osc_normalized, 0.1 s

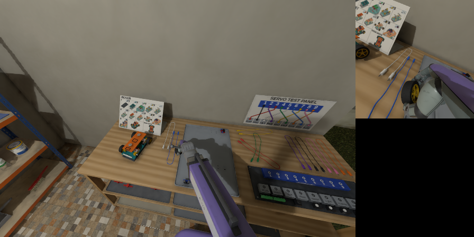R 607 273 884, 2 31 -95, 100 -5 1, 51, tips 15 13 122, 24 78 123, 6 79 123, -8 28 64, -17 31 57. Base. Camera 39 186 1680, 75 13 -65, 17 -99 0

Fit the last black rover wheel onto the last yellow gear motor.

[-0.073, 0.158, 0.015, 0.119, -0.019, -0.037, 0.23, 0.000, 0.000, 0.000, 0.000, 0.000, 0.000, 0.000, 0.000, 0.000, 0.000, 0.000, 0.000, 0.000, 0.000, 0.000, 0.000, 0.000, 0.000]
